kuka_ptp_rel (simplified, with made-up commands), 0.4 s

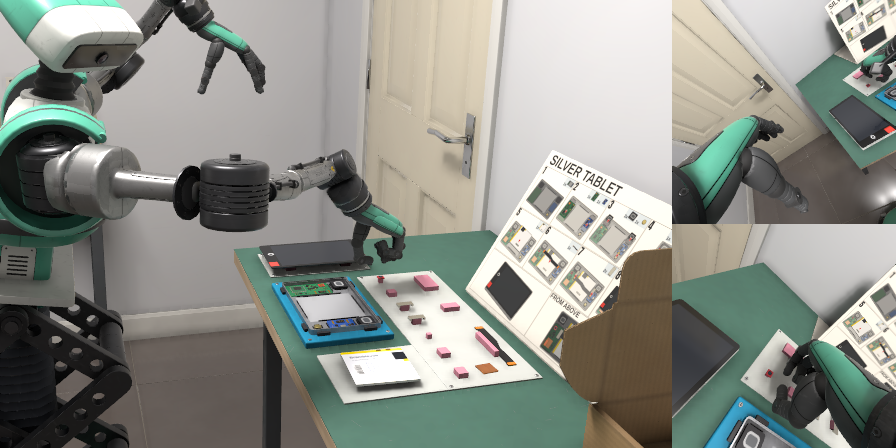R joints 104 43 -100 97 62 -60 59, 608 -129 894, -2 0 -100, 100 9 -2, 6, tips 17 32 107, 18 62 108, 7 43 74, -10 40 66, -21 39 60. L joints 116 65 -59 126 -90 105 -122, 400 208 1166, 0 0 -100, -100 0 0, 96, tips 15 12 123, 21 -106 124, 4 -106 125, -13 -107 122, -28 -104 102. Torso joints 209. Base. Camera 83 -1512 1494, 29 90 -33, 96 -29 3

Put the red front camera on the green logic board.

R: PTP_REL {A1 -1.59, A2 -3.55, A3 -0.19, A4 -2.93, A5 -3.25, A6 -1.24, A7 5.70}
R: GRIP(6.3)
